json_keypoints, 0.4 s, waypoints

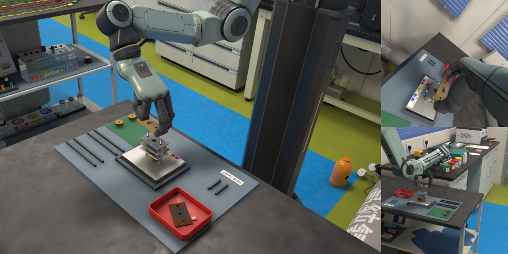R 585 0 145, 1 -1 -100, 1 100 -1, 67, tips 20 12 149, 31 98 150, 8 98 150, -13 52 68. Base. Camera 1066 585 641, -61 -57 -56, -71 70 8
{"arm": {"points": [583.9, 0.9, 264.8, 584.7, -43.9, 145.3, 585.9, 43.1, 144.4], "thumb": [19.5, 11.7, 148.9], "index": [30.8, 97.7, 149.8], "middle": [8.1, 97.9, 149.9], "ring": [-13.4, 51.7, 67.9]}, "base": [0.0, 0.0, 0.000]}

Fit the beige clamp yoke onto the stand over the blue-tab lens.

{"arm": {"points": [578.5, 10.6, 242.1, 580.7, -25.2, 122.1, 577.0, 46.9, 122.2], "thumb": [20.4, 26.2, 147.9], "index": [29.7, 90.2, 150.0], "middle": [7.5, 90.4, 148.8], "ring": [-13.3, 51.8, 67.9]}}
